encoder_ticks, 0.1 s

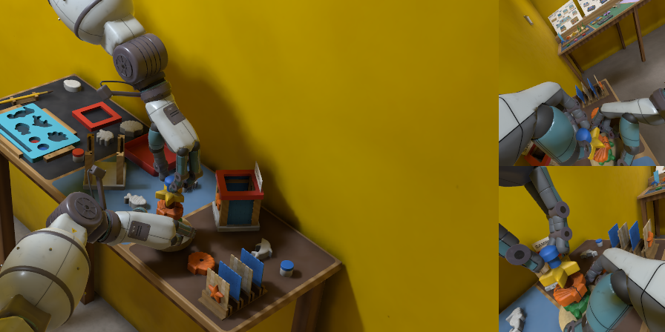R joints 30 24 -62 101 -26 -59 137, 628 70 31, 51 61 -60, 76 -65 -1, 50, tips 25 10 154, 23 105 155, 9 55 85. L joints 96 45 -114 105 77 -28 7, 631 77 152, 0 0 -100, -52 86 0, 17, tips 20 -37 153, 34 -75 154, 9 -74 154. Torso joints 561. Base. Camera 204 -1217 1166, 34 74 -58, 93 -35 10
2385,2321,1339,3200,1753,1374,3605,50,25,10,154,23,105,155,9,55,85,3143,2555,745,3238,2921,1725,2123,17,20,-37,153,34,-75,154,9,-74,154,561,0,0,2048

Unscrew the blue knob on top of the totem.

2385,2319,1337,3194,1752,1374,3605,34,19,15,153,22,99,155,9,55,85,3069,2577,842,3281,2690,1622,2415,3,23,-52,149,32,-67,152,8,-69,152,561,0,0,2048
